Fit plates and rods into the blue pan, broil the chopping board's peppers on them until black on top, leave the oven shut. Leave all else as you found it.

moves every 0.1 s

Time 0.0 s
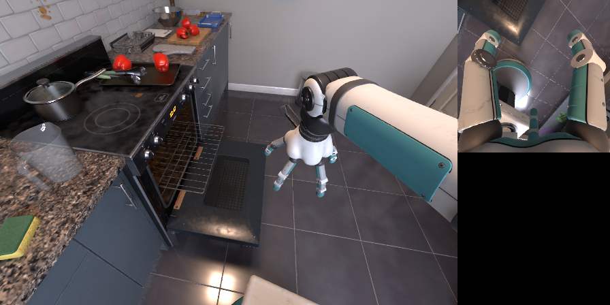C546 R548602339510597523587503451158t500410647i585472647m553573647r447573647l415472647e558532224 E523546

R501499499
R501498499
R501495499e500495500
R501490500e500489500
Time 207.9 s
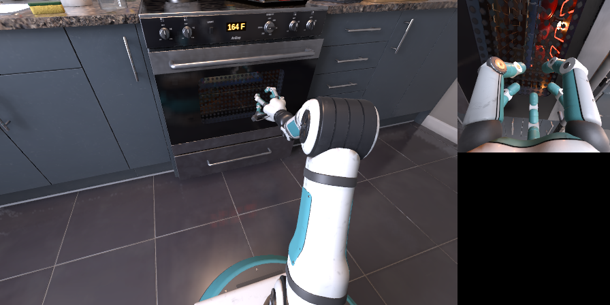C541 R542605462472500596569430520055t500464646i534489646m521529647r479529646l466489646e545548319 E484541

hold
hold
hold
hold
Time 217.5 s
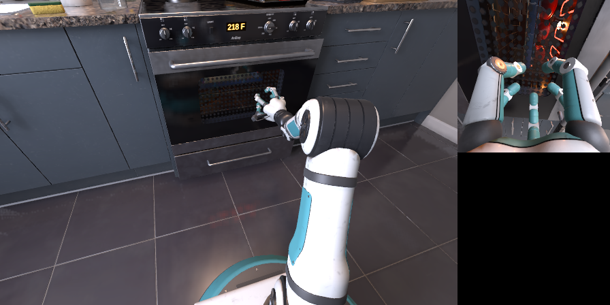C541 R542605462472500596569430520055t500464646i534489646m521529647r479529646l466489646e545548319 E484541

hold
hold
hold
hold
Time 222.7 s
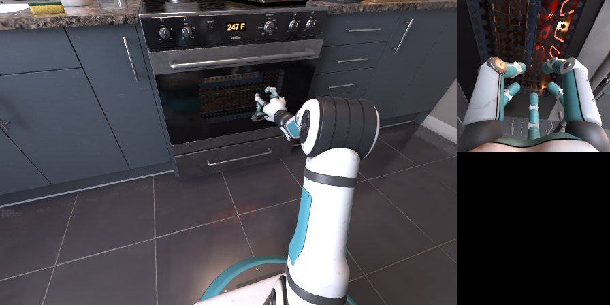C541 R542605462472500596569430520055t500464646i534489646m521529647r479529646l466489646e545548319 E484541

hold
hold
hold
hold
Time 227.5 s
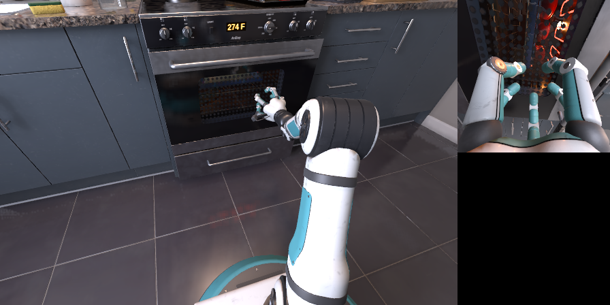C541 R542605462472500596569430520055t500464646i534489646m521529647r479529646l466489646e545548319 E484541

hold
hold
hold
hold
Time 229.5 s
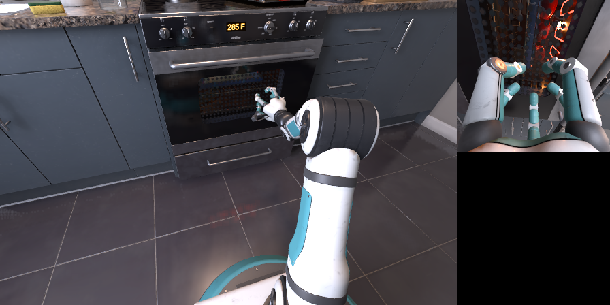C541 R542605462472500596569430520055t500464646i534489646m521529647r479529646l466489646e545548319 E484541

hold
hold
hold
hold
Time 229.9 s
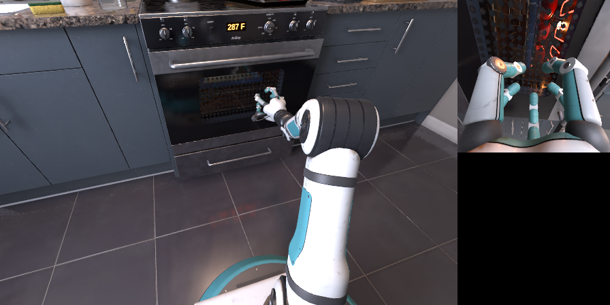C541 R542605462472500596569430520055t500464646i534489646m521529647r479529646l466489646e545548319 E484541

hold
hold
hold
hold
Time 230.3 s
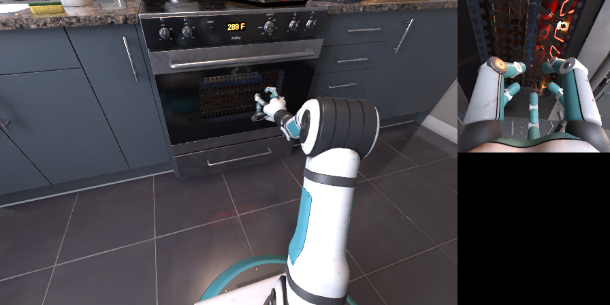C541 R542605462472500596569430520055t500464646i534489646m521529647r479529646l466489646e545548319 E484541

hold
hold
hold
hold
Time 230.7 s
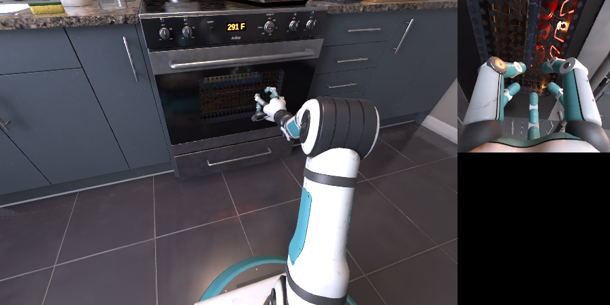C541 R542605462472500596569430520055t500464646i534489646m521529647r479529646l466489646e545548319 E484541

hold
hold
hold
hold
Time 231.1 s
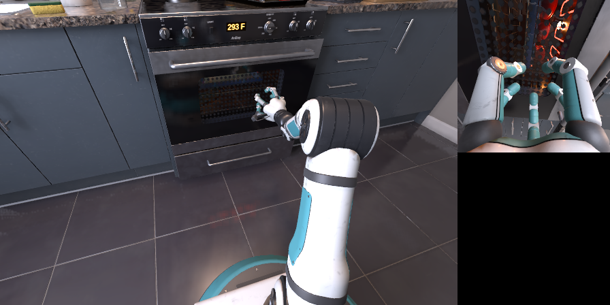C541 R542605462472500596569430520055t500464646i534489646m521529647r479529646l466489646e545548319 E484541

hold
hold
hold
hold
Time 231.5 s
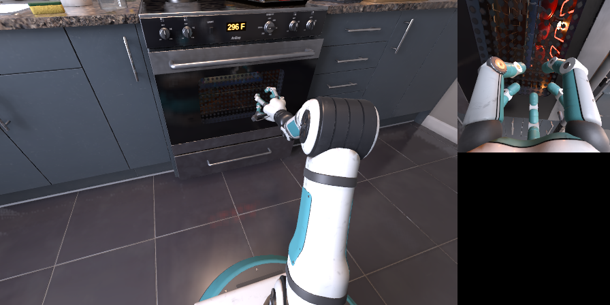C541 R542605462472500596569430520055t500464646i534489646m521529647r479529646l466489646e545548319 E484541

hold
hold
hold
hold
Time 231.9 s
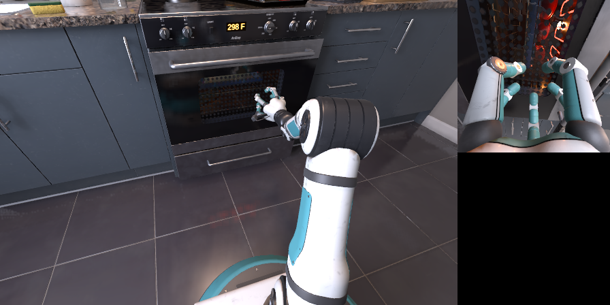C541 R542605462472500596569430520055t500464646i534489646m521529647r479529646l466489646e545548319 E484541

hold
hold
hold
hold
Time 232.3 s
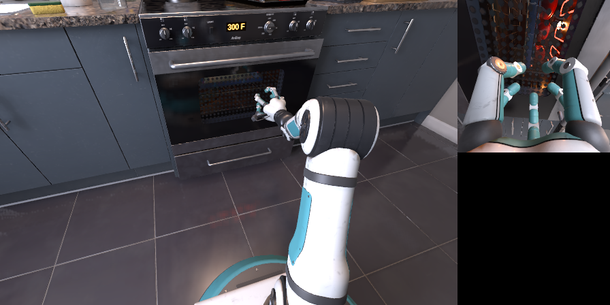C541 R542605462472500596569430520055t500464646i534489646m521529647r479529646l466489646e545548319 E484541

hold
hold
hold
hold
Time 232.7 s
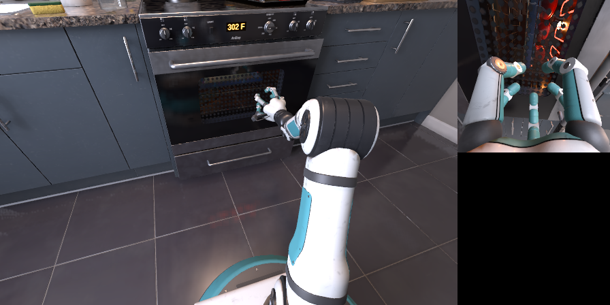C541 R542605462472500596569430520055t500464646i534489646m521529647r479529646l466489646e545548319 E484541

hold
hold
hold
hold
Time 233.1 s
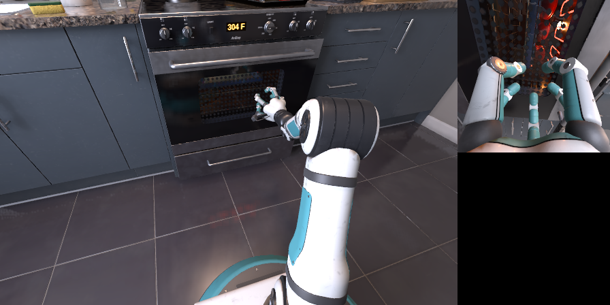C541 R542605462472500596569430520055t500464646i534489646m521529647r479529646l466489646e545548319 E484541

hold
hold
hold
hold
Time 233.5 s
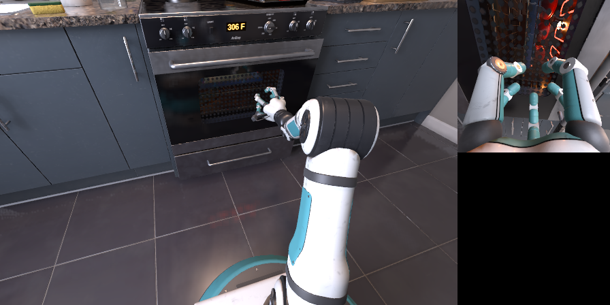C541 R542605462472500596569430520055t500464646i534489646m521529647r479529646l466489646e545548319 E484541

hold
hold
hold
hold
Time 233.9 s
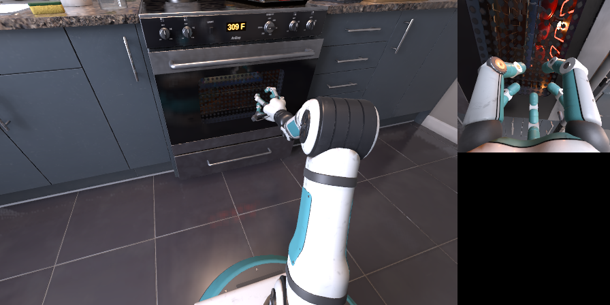C541 R542605462472500596569430520055t500464646i534489646m521529647r479529646l466489646e545548319 E484541

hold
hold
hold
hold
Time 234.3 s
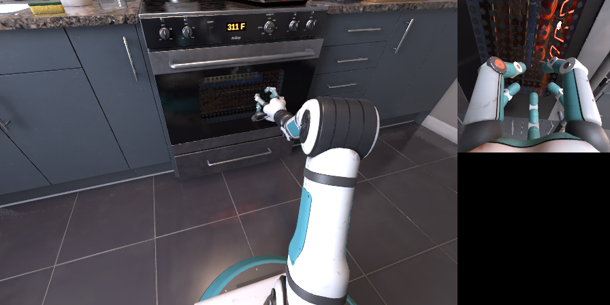C541 R542605462472500596569430520055t500464646i534489646m521529647r479529646l466489646e545548319 E484541

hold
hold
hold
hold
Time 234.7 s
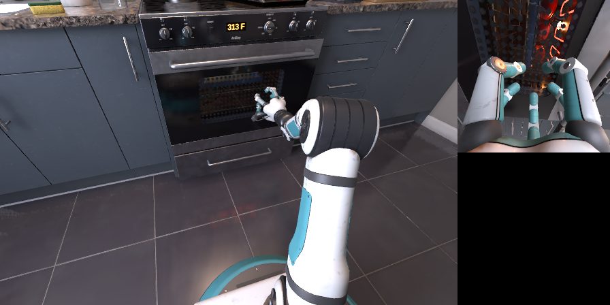C541 R542605462472500596569430520055t500464646i534489646m521529647r479529646l466489646e545548319 E484541

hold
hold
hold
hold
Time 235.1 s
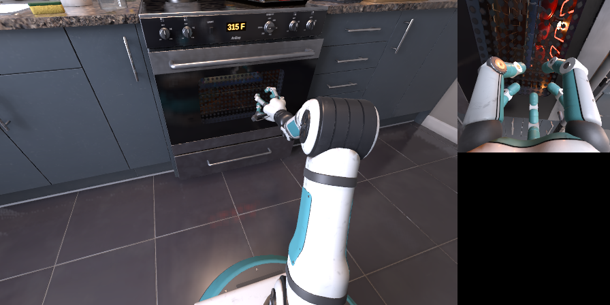C541 R542605462472500596569430520055t500464646i534489646m521529647r479529646l466489646e545548319 E484541

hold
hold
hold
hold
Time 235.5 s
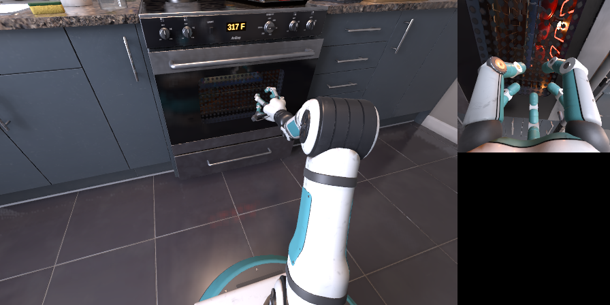C541 R542605462472500596569430520055t500464646i534489646m521529647r479529646l466489646e545548319 E484541

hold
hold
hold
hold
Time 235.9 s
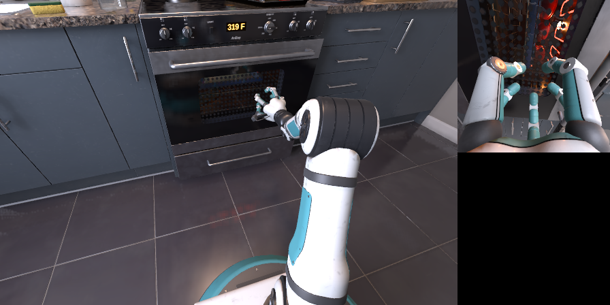C541 R542605462472500596569430520055t500464646i534489646m521529647r479529646l466489646e545548319 E484541

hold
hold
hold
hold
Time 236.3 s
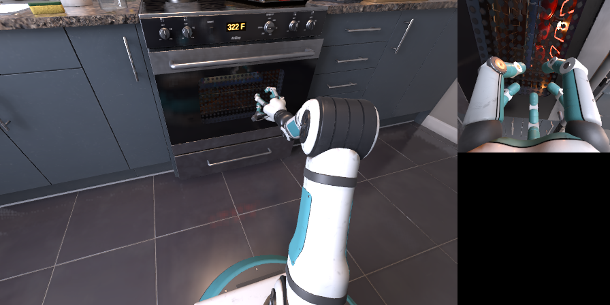C541 R542605462472500596569430520055t500464646i534489646m521529647r479529646l466489646e545548319 E484541

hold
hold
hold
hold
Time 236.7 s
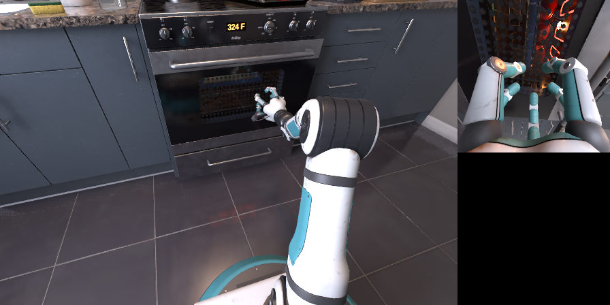C541 R542605462472500596569430520055t500464646i534489646m521529647r479529646l466489646e545548319 E484541

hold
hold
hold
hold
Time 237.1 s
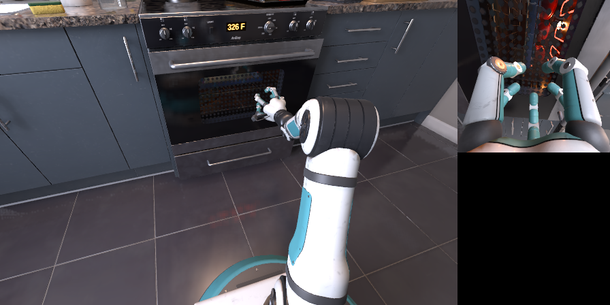C541 R542605462472500596569430520055t500464646i534489646m521529647r479529646l466489646e545548319 E484541

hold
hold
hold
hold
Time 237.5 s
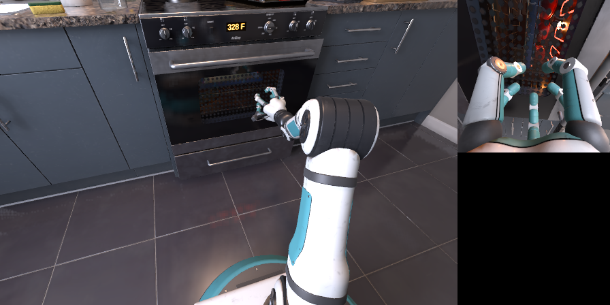C541 R542605462472500596569430520055t500464646i534489646m521529647r479529646l466489646e545548319 E484541

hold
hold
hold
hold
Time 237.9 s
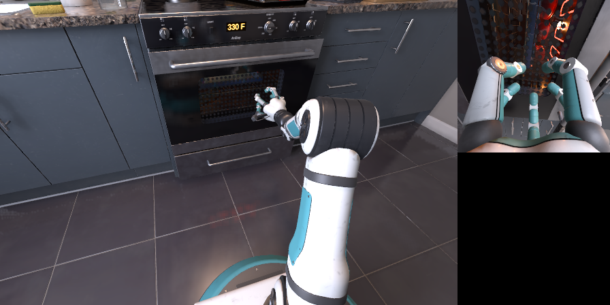C541 R542605462472500596569430520055t500464646i534489646m521529647r479529646l466489646e545548319 E484541

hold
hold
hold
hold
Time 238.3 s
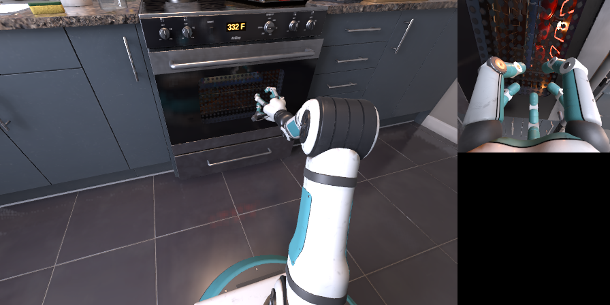C541 R542605462472500596569430520055t500464646i534489646m521529647r479529646l466489646e545548319 E484541

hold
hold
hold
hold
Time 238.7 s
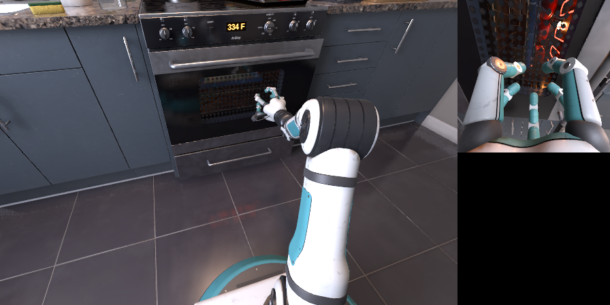C541 R542605462472500596569430520055t500464646i534489646m521529647r479529646l466489646e545548319 E484541

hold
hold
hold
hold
